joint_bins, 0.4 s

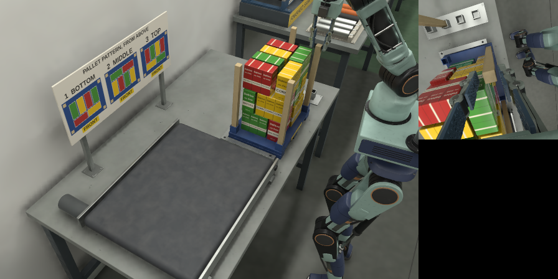R joints -40 38 -99 118 39 73 22, 329 -215 301, 0 0 -100, -99 12 0, 38. Torso joints 425. Base. Camera 174 1191 1065, 29 -66 -69, -91 -41 0

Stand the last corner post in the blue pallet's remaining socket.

156 123 143 87 120 150 136 71 128 128 128 128
